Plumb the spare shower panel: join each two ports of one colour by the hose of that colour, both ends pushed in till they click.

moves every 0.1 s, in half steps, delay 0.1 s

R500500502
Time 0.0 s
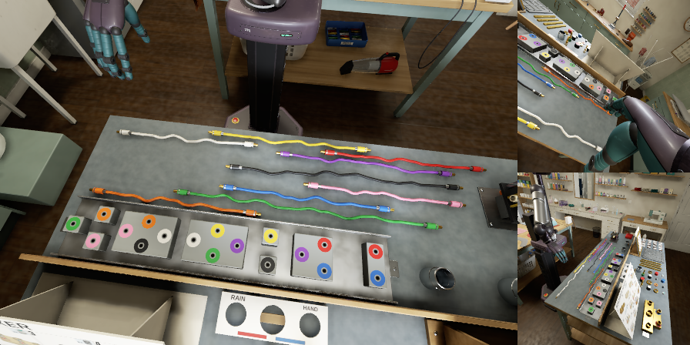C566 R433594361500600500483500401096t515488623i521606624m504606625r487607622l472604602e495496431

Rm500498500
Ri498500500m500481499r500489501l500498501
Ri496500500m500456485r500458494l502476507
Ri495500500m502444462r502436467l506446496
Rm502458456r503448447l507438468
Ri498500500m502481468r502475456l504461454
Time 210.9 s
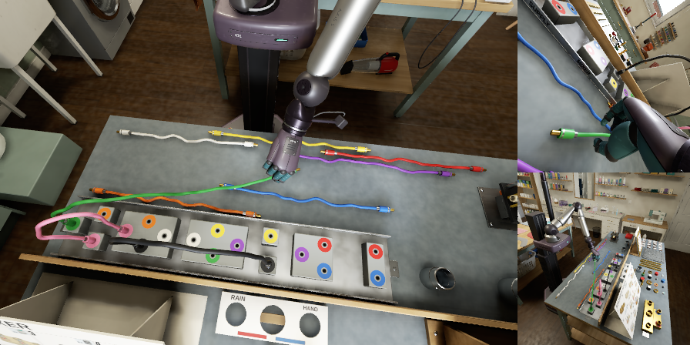C566 R515650316471595506481500402010t515529623i516565625m506543573r490541565l479539559e563530386

R508494500505570513500t500499500i500501500m500500501r500500501l500500501e533546518
R506494499507572514500t501510498i501489497m500500499r500500498l500500499
R504494499509572512500t500496501i500503501m500500501r500500501l500500501
R504496501509570512500t501507499i501493499m500500499r500500499l501500499
R502496500510570510500t500493502i499508502m500500501r500500501l501500501
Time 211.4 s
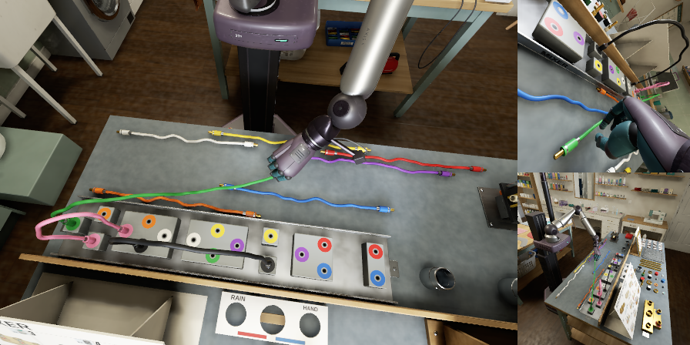C566 R517649317471592526433500425002t515534623i516559624m506544573r490540565l478539559e570540389

R502496500512570509500
R502496500513570507500t499493502l500500501
R502496502515570506500
R500496502516572504500
R500496502516572502500
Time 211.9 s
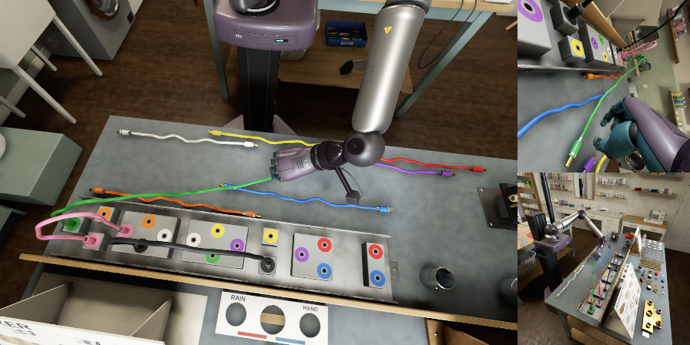C566 R518648317485587547405500469011t515528625i515565625m506544574r490540566l479539560e567549377

R498496502514570501500
R499496504515570499500
R499498504515570497500
R499498504515570495500
R497498505513570495500
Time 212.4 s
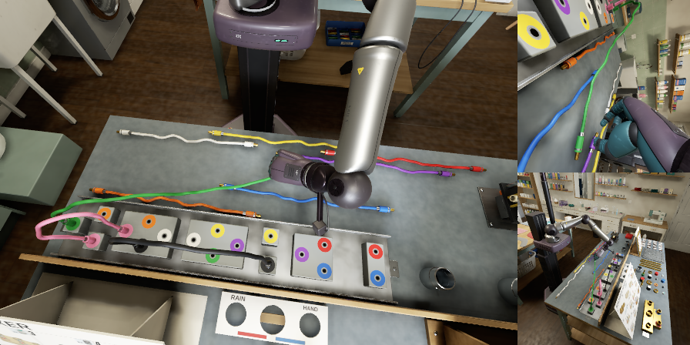C566 R520647317513581557402500522011t515528625i515566625m506544574r490540566l479539560e555556360

R499496506514572493500
R500496508512572492500
R500498508512570491500
R500498508510570490500e428492463
R500498510509570488500e414472464
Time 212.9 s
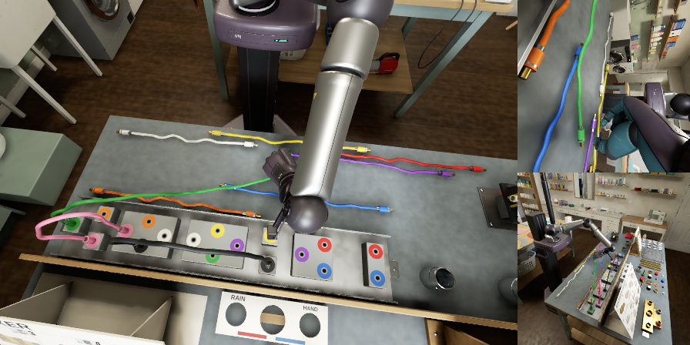C566 R521647318545575549427500568011t515528625i515566625m506544574r490540566l479539560e540559349

R502498511507570487500e415462470
R504498511507566487500e419462477
R508502510505558489500e430466484
R514512511504538493500e455484490
R518520510501520496500
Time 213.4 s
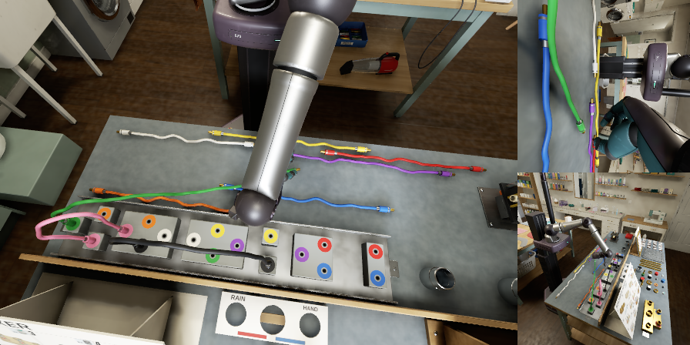C566 R523647319570568524468500595011t515528625i515566625m506544574r490540566l479539560e524552343

R515518507
hold
hold
hold
R490522506506498501500
R484546509514496503500
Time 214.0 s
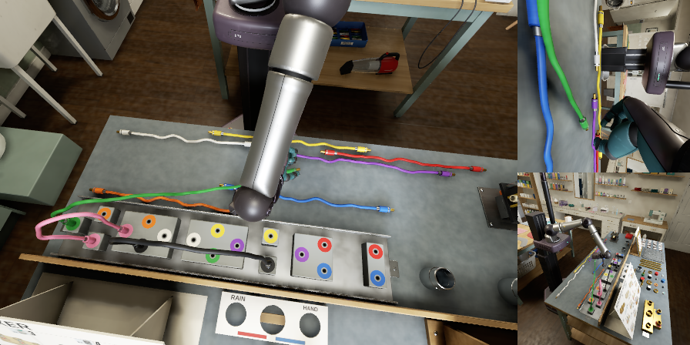C566 R526650320571567520473500596011t515528625i515566625m506544574r490540566l479539560e521552342

R484558509
R490552506508498500500
R495532505
R497516503
hold
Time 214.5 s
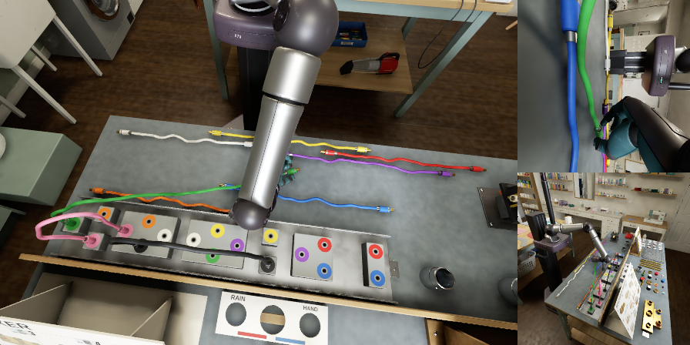C566 R524660321570566526471493596011t515528625i515566625m506544574r490540566l479539560e519562339

hold
Rt502507500i500497501
Ri500497500
Rt502507500i500495500
Rt501506500i500494500
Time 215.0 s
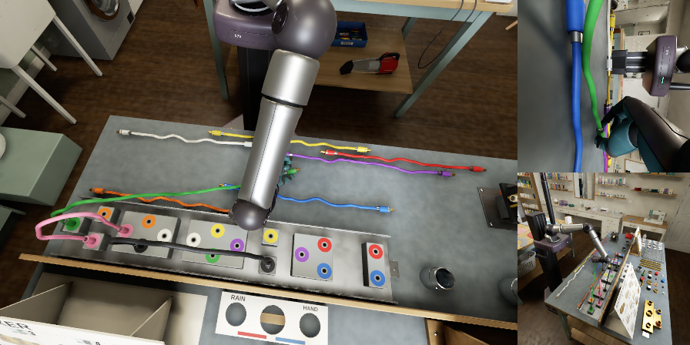C566 R524660321570566526471493596006t513532625i516563626m506543574r490540566l479539560e519563339

Rt501506500
Rt502507498i501494498
Rt504519493i503483493m500500497r500500498l500500498
Rt505529487i505473487r500500497
Rt504524490i504479491m500500497l501500497
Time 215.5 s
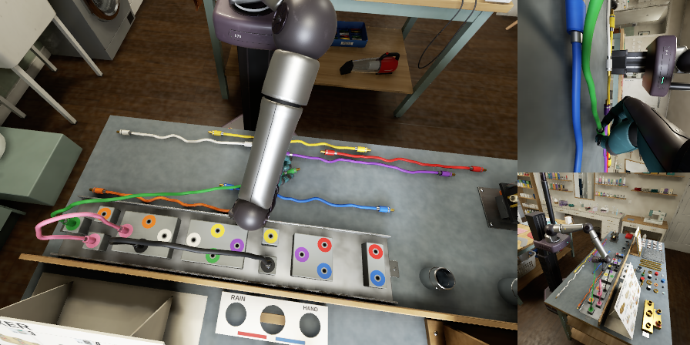C566 R524660321570566526471493596002t513535625i516560625m506544573r490540565l479539559e519563339

Rt503515495i502487495m500500497r500500497l501501497
Rt503515495i501486495m500500497r500500497
Rt503518493i501483493m500500497l500500498
Rt503513495i501487495m500500497r500500497l500500498
Rm500500497l500500498
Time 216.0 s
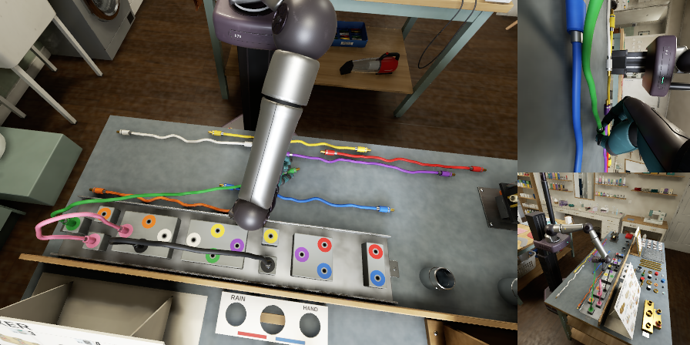C566 R524660321570566526471493596001t513536624i515561625m506544568r490540561l479540555e519563339

Rm500500497r500500497l500501498
Rm500500497l500501498
hold
Rm500501498r499501499l500501498
R498494502500500502500t503515495
R498472502497498505500t503516495i502486495m500501499l500501499
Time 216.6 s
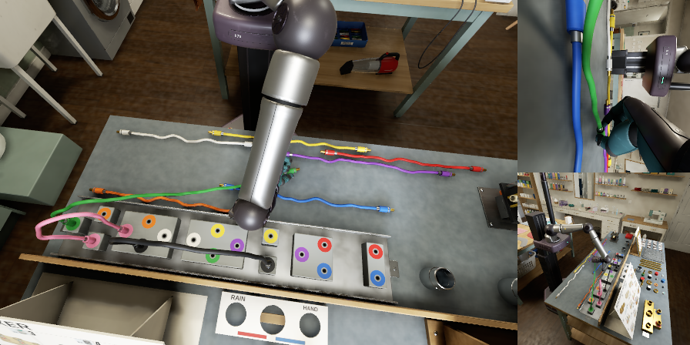C566 R524660321570566526471493596002t514535624i516560625m506544564r490541557l479541552e519563339

R494448499494494509500r500501499
R478428491485488519500
R457424482479482528500r500502499
R441436472475480535500
R431454468477478540500
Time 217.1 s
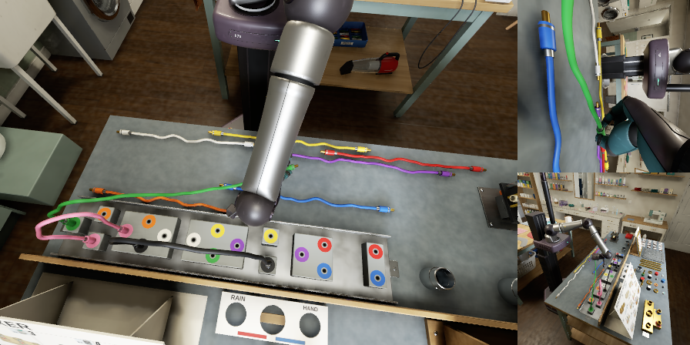C566 R520650319562575525466497594002t514535624i516560625m506545563r490542556l478542551e523552343

R430468467476478542500e542480522
R431476468478478544500
R435480471476478544500t502519493i503482493
R437482471476478544500t502517494i503484494
R437482471474478541500
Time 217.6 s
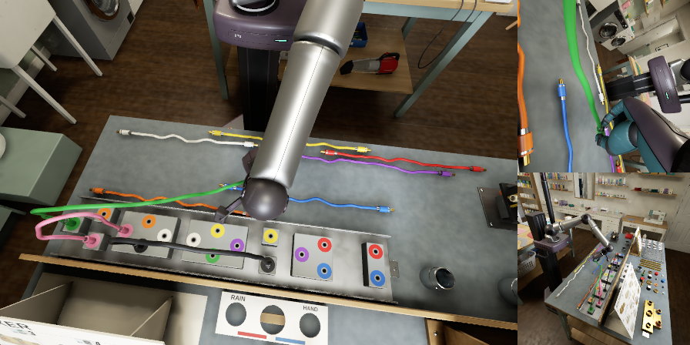C566 R505644311532593517452500588002t514535624i516560625m506545563r490543556l478542551e532546348

R438482474474478541500t503521492i503481492
R438484474472478541500t504524490i504477490
R440484474470478540500t504527488i505475489
R441486470469478538500t505530486i506472487
R445488463467476538500t505533484i506469484
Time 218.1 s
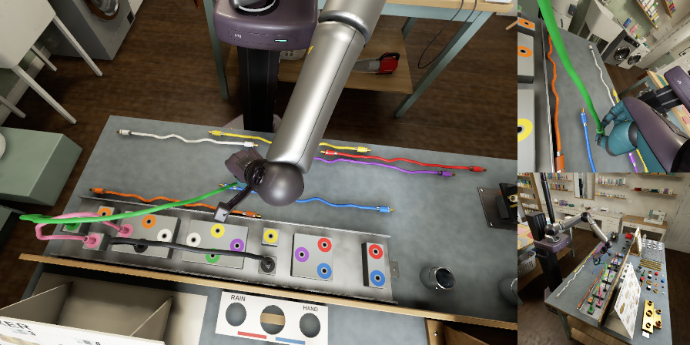C566 R490641304501600500438500578002t514536624i516560625m506545563r490543556l478542551e542545354

R451490454467478538500
R461492446465478535500
R471496438464478533500
R479498430462478532500
R483500420462478532500
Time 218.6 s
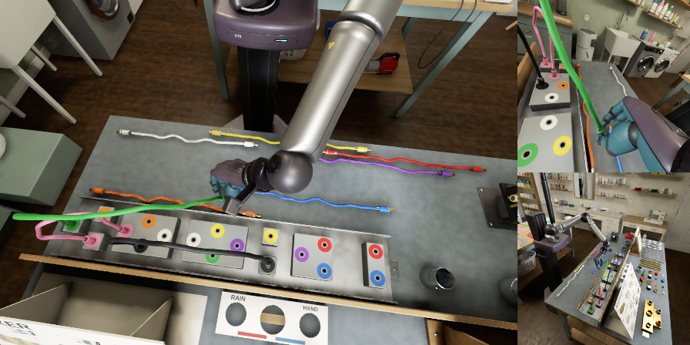C566 R480639292477594474425500567001t514536624i516560625m506545563r490543556l478542551e551551358

R488502411460478530500
R487504403466480525500
R486506398471484520500
R487510413483490512500
R490514434
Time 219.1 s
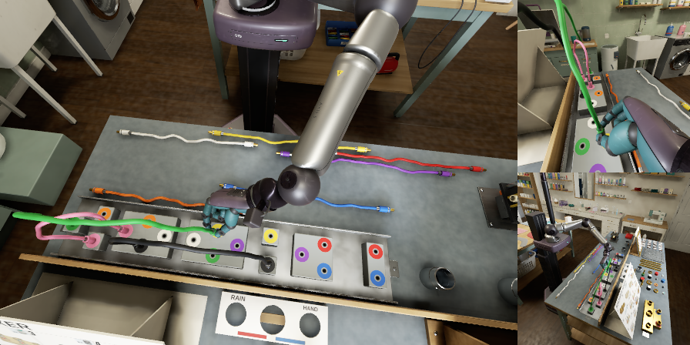C566 R476639271465577446416500555001t514536624i516560625m506545563r490543556l478542551e555566358

R494510464
hold
Rt505526489i504475489m500500499
Rt503518494i502483494r500501499l500500499
R497498503498500500500t503514495i502486495
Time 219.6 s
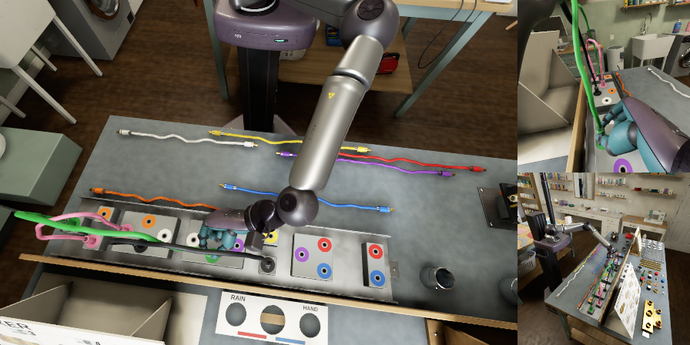C566 R475641262464574443415499553001t514536624i516560625m506545563r490543556l478542551e551572354

hold
hold
R500498502
hold
hold
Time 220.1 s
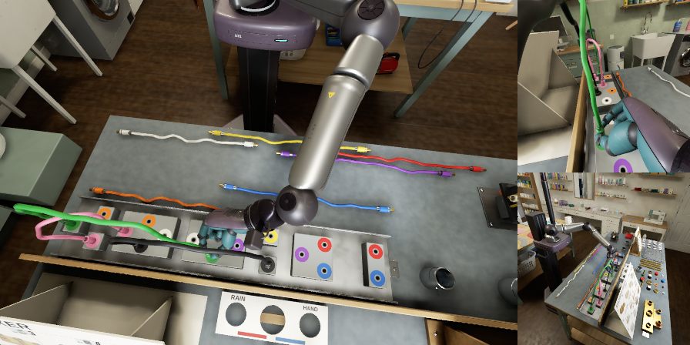C566 R475641262464574443415500553002t515536624i516561625m506545562r490544555l478542550e551572354

hold
hold
R497506503
R497514503
R498516502
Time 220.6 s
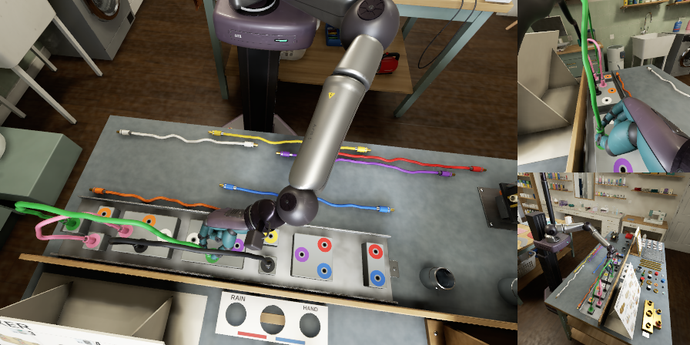C566 R475641262464574443415500553002t515536624i516561625m506545562r490544555l478542550e551572354

R498514502
R500510502
R499510504
R499508504
R497506503t500515495i502485494m500500501r500499501l500500501
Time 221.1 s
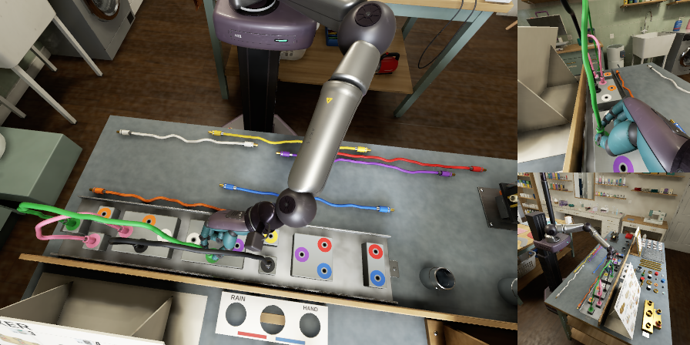C566 R475644262464574443415500553002t515536624i516561625m506545562r490544555l478542550e551574354

R498504502
hold
Rt500519493i503482493
Rt501522492i504479492l501500500
Rt501525490i504476490
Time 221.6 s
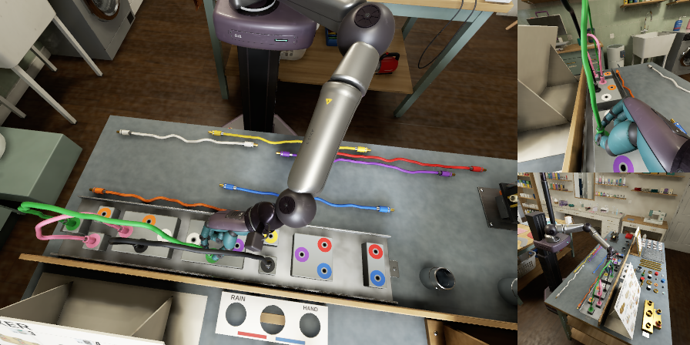C566 R475645262464573442415500553002t515535624i516560625m506545563r490543556l478542551e550575354

Rt502530486i505471486
R500504502t503532484i504468483
R500506502
R500512500
R500514500i506469484
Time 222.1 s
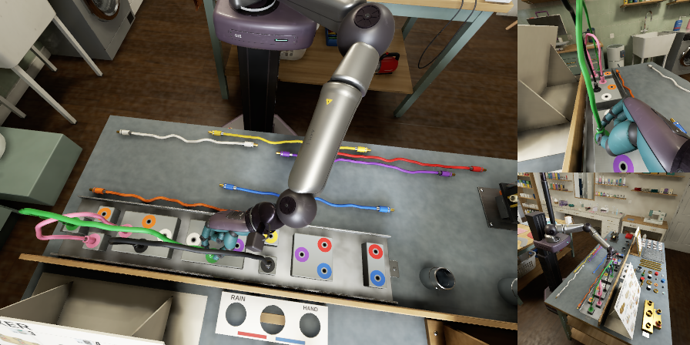C566 R475645262464573442415500553001t514536624i516560625m506545563r490543556l478542551e550575354

R500514500
hold
hold
hold
hold
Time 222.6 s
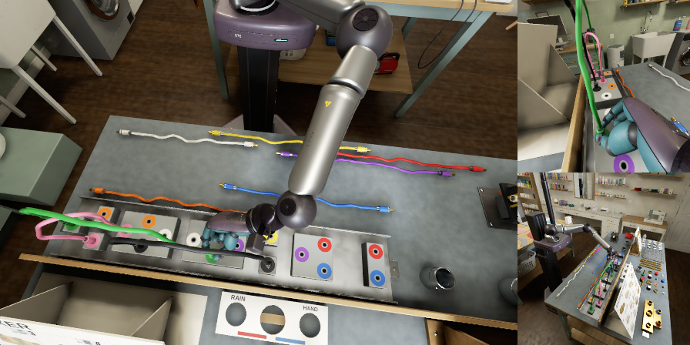C566 R475646262464573442415499553001t514536624i516560625m506545563r490543556l478542551e550576354

R500512502t505534483i507467482
R500518502t505535482i507466481
R500524502
R500528502
R500530502t505536481
R500534502
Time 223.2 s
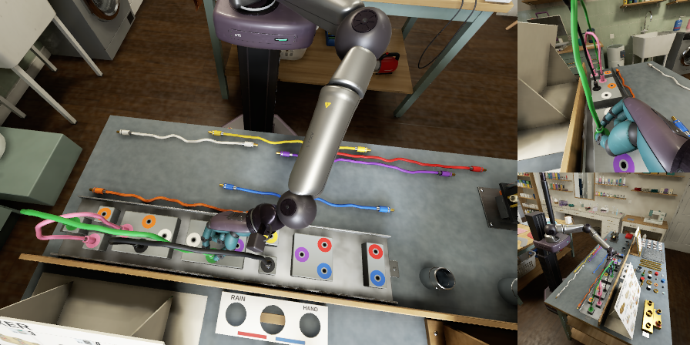C566 R476647262463573442415499553001t515536624i517560624m506545563r490543556l478542551e550577354

hold
hold
hold
hold
hold
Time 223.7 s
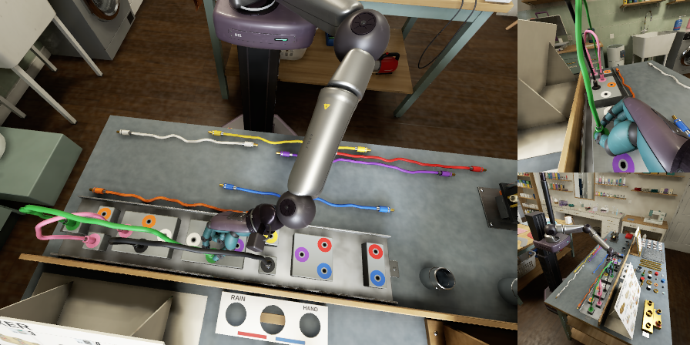C566 R475648262463573442415499553001t517536624i517560624m506545563r490543556l478542551e550578354

hold
R500512500
R500500502t502528487i504473488
R498494502t500510497i501490497
R497490503t500499500i500501500
Rt501497500i500503500
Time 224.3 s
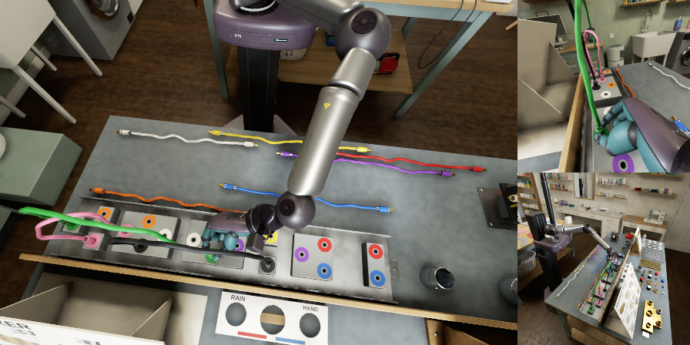C566 R475648262464573442415500553002t516536624i516560625m506545563r490543556l478542551e550577354

R501492506t501496500i500504500
R513488525t500490500i499508500m500498503r500499502l500498504
R525484545502502498500t499491500m500500506r500498506l500499503
R538480566512510491500t499494500i499503500m500500506r500499504l501498506
R542480577522520483500t499499500m500500506l500499503
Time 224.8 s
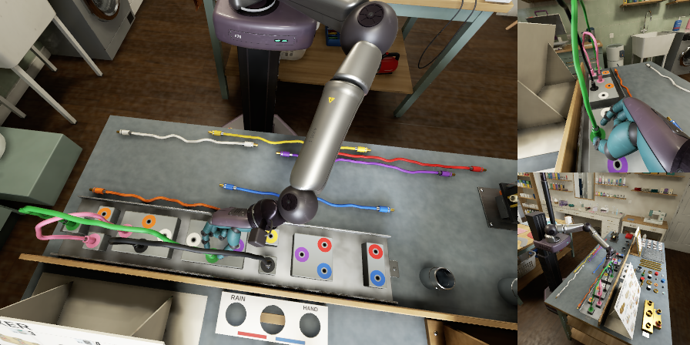C566 R477646266464574443415500553015t516526624i516569625m506544566r490542558l478540553e553575356

R540484577533530473500m500500502r500498503l500500503
R534490574539536466500m500500502r500498504l500500502
R528492566542540460500m500500502
R523494561542542458500t500503500i500497500m500499504r500501503l501499502
R522496556539542456500t501509498i501492498m500499502r500501501
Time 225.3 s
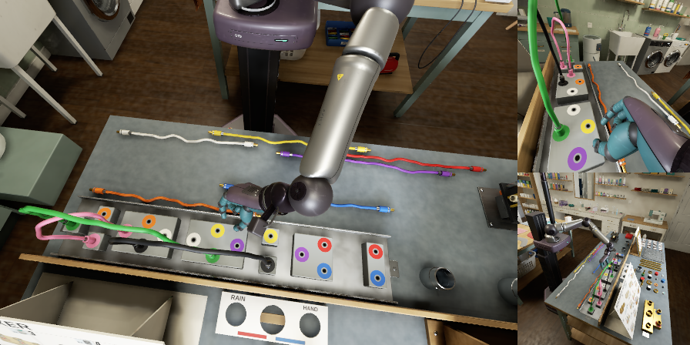C566 R486644282471590468428501570016t515525624i515569625m506544571r490539564l478540558e551560356

R522498554535542455500t500502500i500497500m500500502r500501501
R525498553532540450500t500512497i501490497m500500499r500500499
R525500551530540449500t499497501i499502501m500500501r500500501
R528500547527542447500t500510498i501491498m500500499r500500499l500500499
R530502546523542446500t500493502i499506502m500500501r500500501l500500501
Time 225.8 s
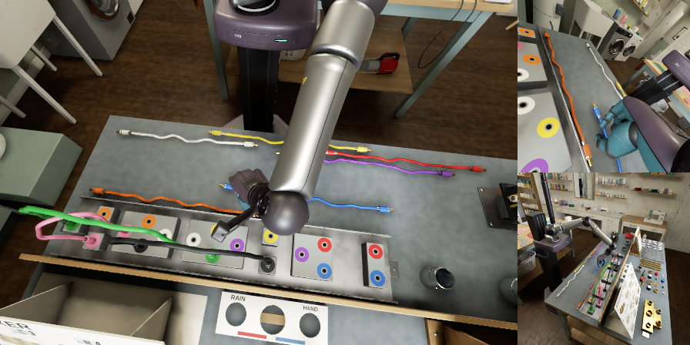C566 R492644295499600499453500588002t516534623i516560623m507543573r490540565l479539559e535553347

R537504543519542443500t500495501i499504501e430492476
R542504540515540442500l500500501
R550506534511540441500
R555508527509540443500
R563510512506540446500
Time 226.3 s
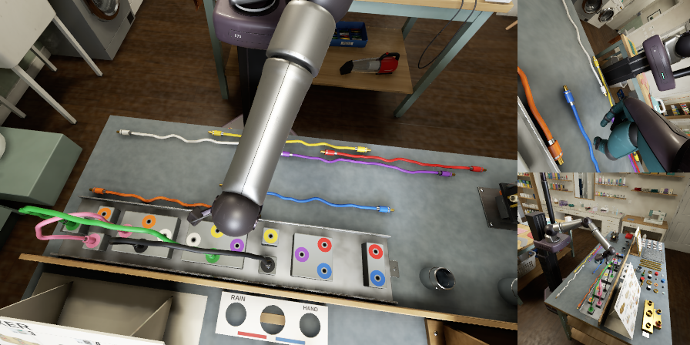C566 R503645304540591507482501598011t515528624i515565625m507543574r490540566l479539560e521550342

R564510500503536451500
R557508486500526463500
R546506480500516475500
R528504484499508487500
R512500491499504494500
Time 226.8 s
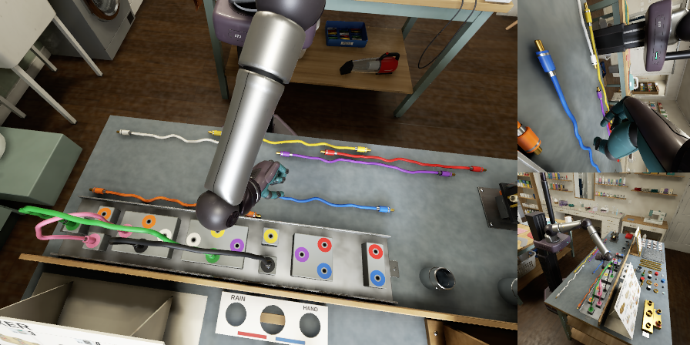C566 R517646303567574497505500600011t515528624i515565625m507543574r490540566l479539560e512552340

hold
R498498502
hold
hold
B500506500
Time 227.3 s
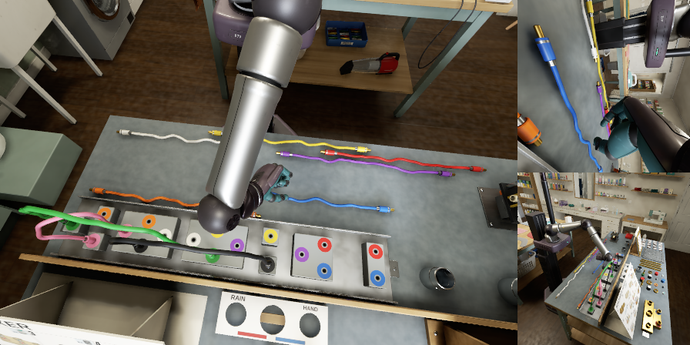C566 R519647302569572495507500600011t515528624i515565625m507543574r490540566l479539560e511552340

B500517500
B500530500
B501542500
B501551500
B501557500
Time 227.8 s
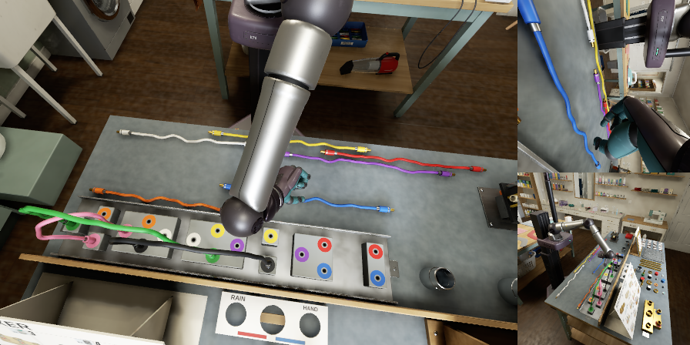C566 R532647300569572495507500600011t515528624i515565625m507543574r490540566l479539560e522552338

B500561500
B500563500
B500562501
B501559501
B501553500
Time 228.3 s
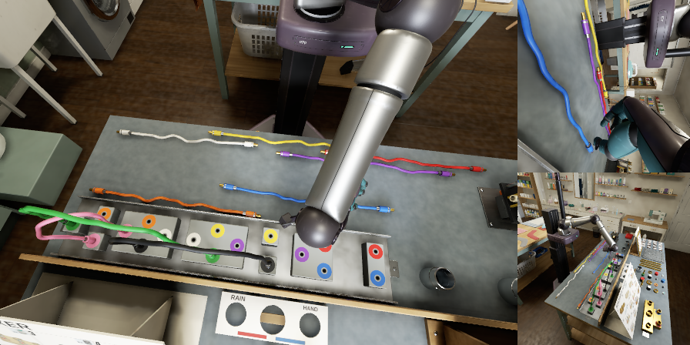C566 R566647296569572496507500600011t515528624i515565625m507543574r490540566l479539560e555552334

B501546500
B500536500
B500525500
B500512500
hold
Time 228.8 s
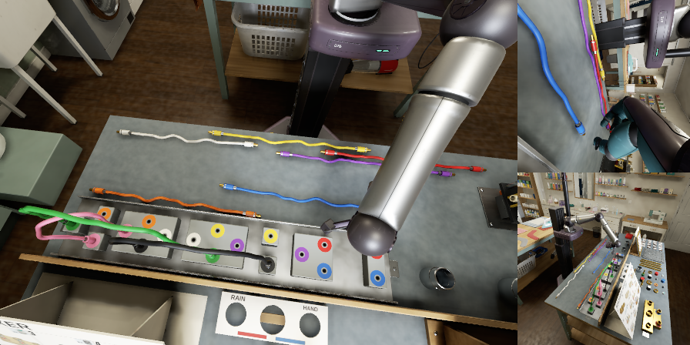C566 R587647293569572496507500600011t515528624i515565625m507543574r490540566l479539560e577552331

hold
hold
hold
hold
hold
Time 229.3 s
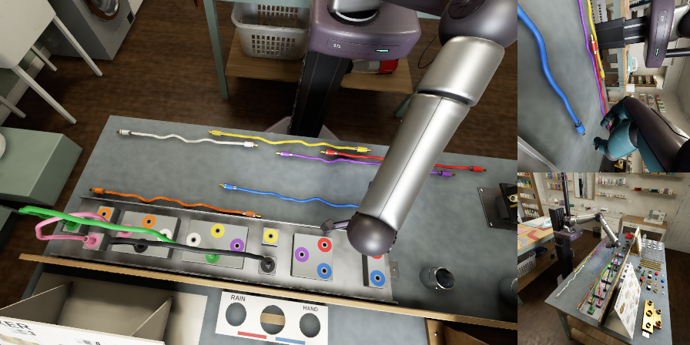C566 R586647293569572496507500600011t515528624i515565625m507543574r490540566l479539560e578552331

hold
R500502502
R502516502502502498500
R503534503507504497500
R503552505511506498500
R503560505511508498500
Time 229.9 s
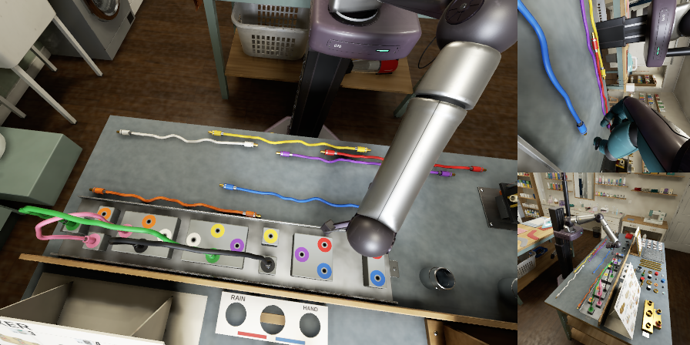C566 R587649293570572496508498600011t515528624i515565625m507543574r490540566l479539560e578555330

R501554504
R499542504
R500524502
hold
hold
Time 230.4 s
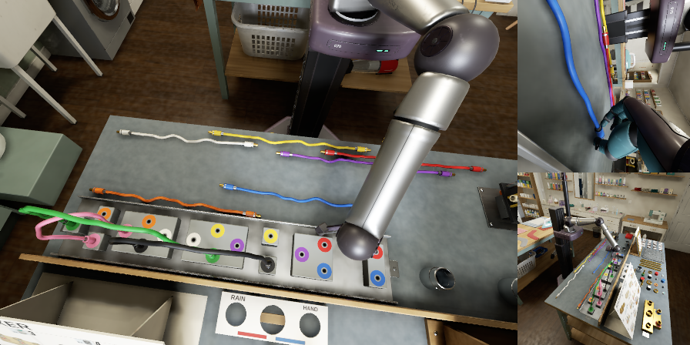C566 R587660293570571497511493599011t515528624i515565625m507543574r490540566l479539560e575564328

hold
Rt501505500i500496500
hold
hold
R499500504t502504500i501496500
Rt502504500i501496500
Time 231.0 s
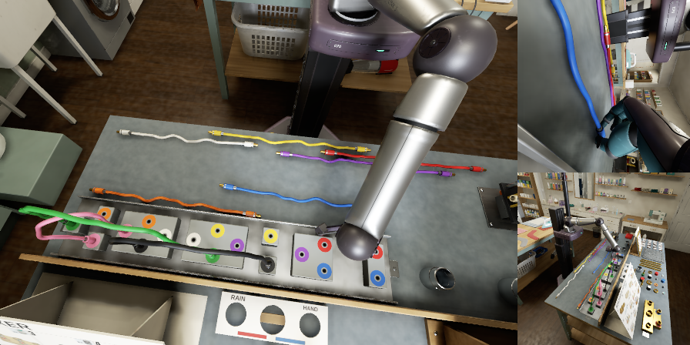C566 R587660293570571497511494599005t513532624i515562625m507543574r490540566l479539560e575564328

Rt502500500i500499500
Rt503512496i501490496m500500499r500500498l500500499
Rt504523491i503479491m500500497r500500497l501500497
Rt505530487i505472487
Ri505473487m500500497r500500497l501501497
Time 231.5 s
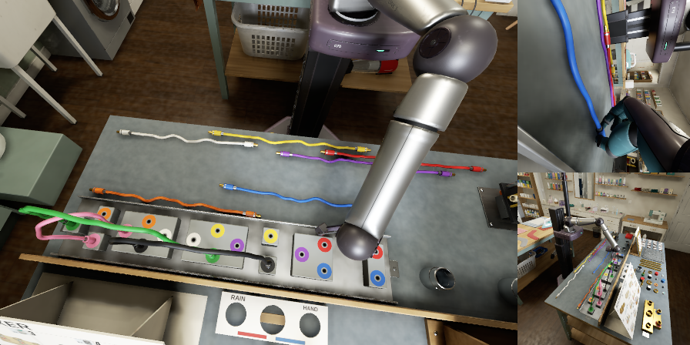C566 R587660293570571497511494599002t513534624i516559625m507543572r490540564l479539558e575564328

Rm500500497r500500497l501501497
Rm500500497
Rm500500497r500500497l500500498
Rt506528488m500500497r500500497l500500498
hold
Rm500500497r499501497l500501498
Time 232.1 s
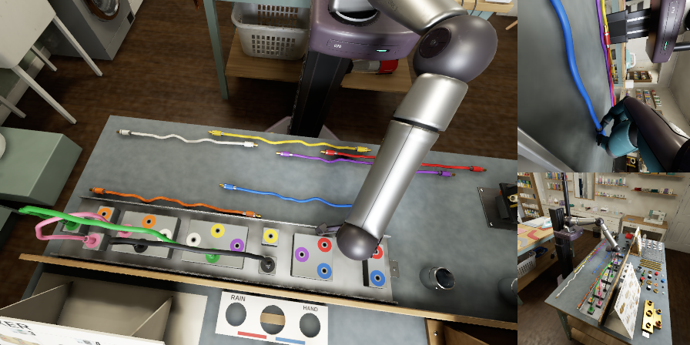C566 R587660293570571497511493599001t513535623i517559625m507544568r491540560l479540554e575564328

hold
hold
R504476501t507532484i506469483m500501498r500501499l500501499
R515454499t507534483i506468482
R549448493497502503500t506531486i505470485r500502499l500501499
R583460486495504505500t505523491i504477490m500501498l500501499e554462516
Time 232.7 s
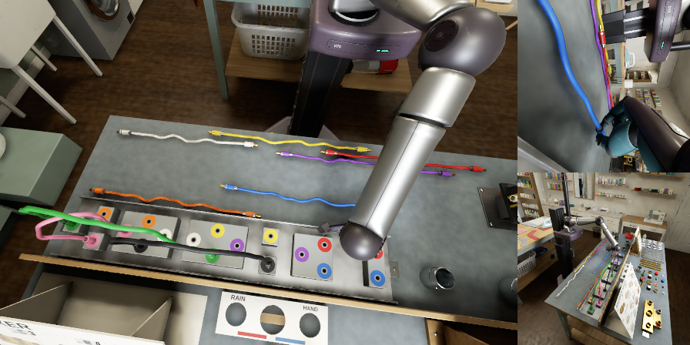C566 R589656293570571497511494599001t513535623i516559625m507545563r490541556l478542551e576562328

R611478482492506506500t504515495i502485495r500501499e564474517
R618494480492506506500r500501499e564490517
R603514483493504505500
R574530488495504503500m500500501
R543536493
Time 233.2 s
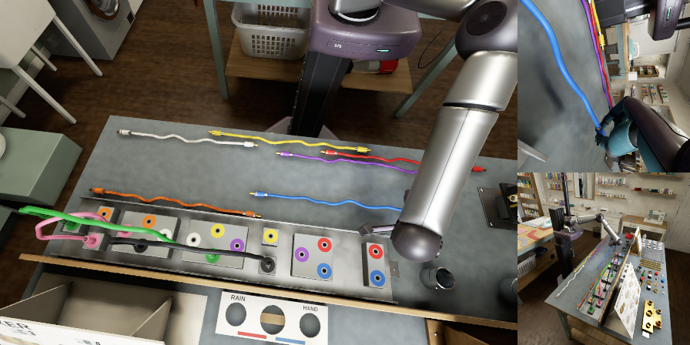C566 R611654289566574491515499599003t515534624i516560625m507545562r490543555l478542550e588557332

R519532498
R506520501
hold
hold
hold
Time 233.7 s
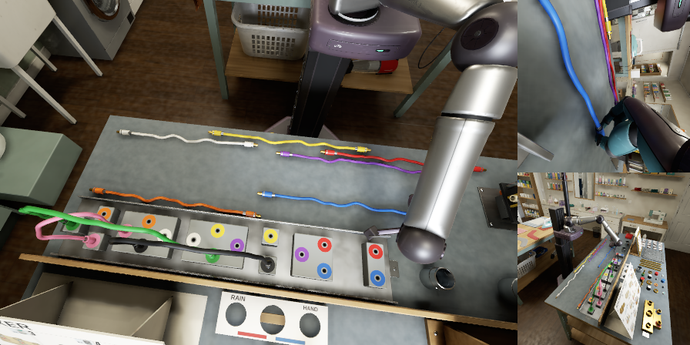C566 R615659288566574490516500599003t515534624i516560625m507545562r490543555l478542550e589562331

Rt502512496i502488496
Rt501504499i501496499
Rt500499500i500501500
Rt500497500i500503500
Rt500495500i499505500
Rt500492500i499508500m500498503r500498504l500498503
Rt500494500i499506500m500499504r500499503l501497505
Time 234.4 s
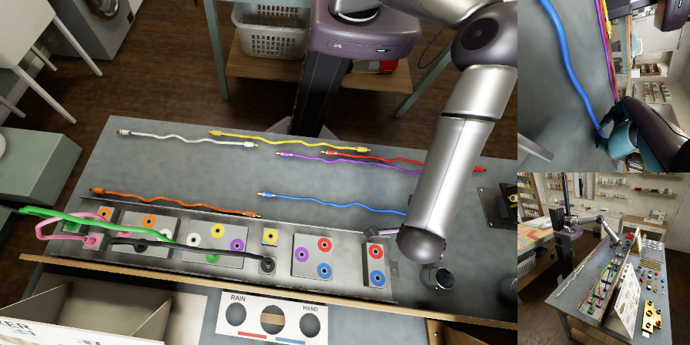C566 R615659288566574490516500599009t515530624i515564625m507545563r490543555l478542550e589562331

Ri500503500m499499507r500498507l501498506
Rm499500506r500499503l500500504
Rm500500504r500497504l500500503
Rm500500502r500499503
Rm500500502r500499503l500500502
R495494503m500500502
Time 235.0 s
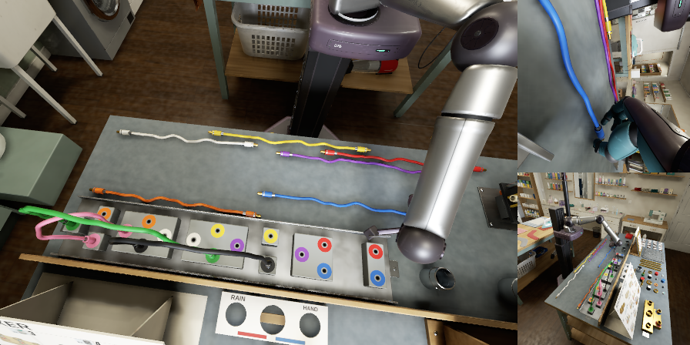C566 R615659288566574490516500599016t514525624i515569625m506544571r490539564l478540558e589562331

R489476504m500500502r500500502l501500501
R474454504500496500500m500500502r500501502l501499501
R434448510498482500500m500500502r500501501
R396454513498464498500
R367472515500448498500e458526486
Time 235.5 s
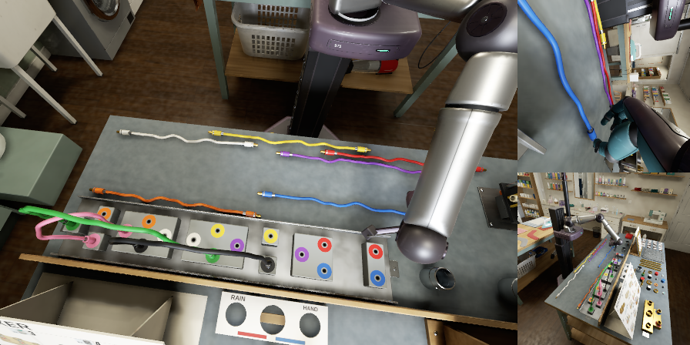C566 R609653289566574493510500600016t514525624i515569625m506543574r490540566l479539560e588557332

R361484513500438498500i500499500
R365492514502430498500t501508499i501490498m500500499r500500499l500500499
R374496514502428498500t501503500i500497500m500500501r499500500l501500500
R382498514502428498500t501513497i501487496m500500499r500500499l500500499e445536489
R388498513500428498500t500498501i499502501m500500501r500500501l500500501e434514491
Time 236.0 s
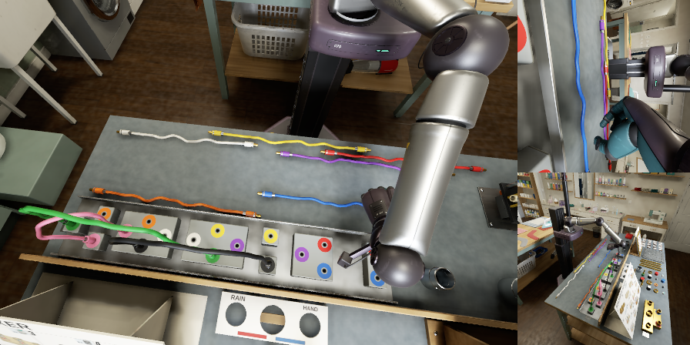C566 R580650293563573525463500593008t515530624i516563625m507543574r490540566l479539559e579564329

R393496510500428498500i500503501e450508495
R395496511500428498500i499507502e478506497
R401496512502428498500
R403496513502426498500
R405496511502426500500
